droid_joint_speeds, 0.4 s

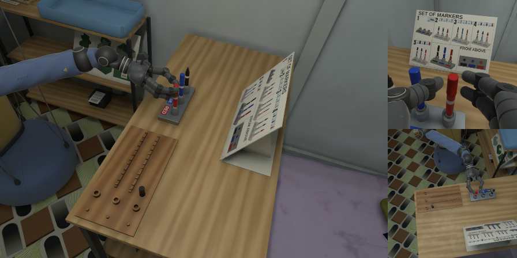R joints 16 6 -43 92 33 -35 96, 903 68 161, 94 10 -32, 11 -99 2, 29, tips 0 -27 177, 15 25 179, -15 25 178. Torso joints 876. Base. Camera 1149 -723 886, -12 64 -76, 96 28 8

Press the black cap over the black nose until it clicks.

[0.03, 0.02, 0.01, 0.14, 0.03, -0.14, -0.06, 0.80, 0.000, 0.000, 0.000, 0.000, 0.000, 0.000, 0.000, 0.000, 0.000, 0.001, 0.000, 0.000, 0.000]
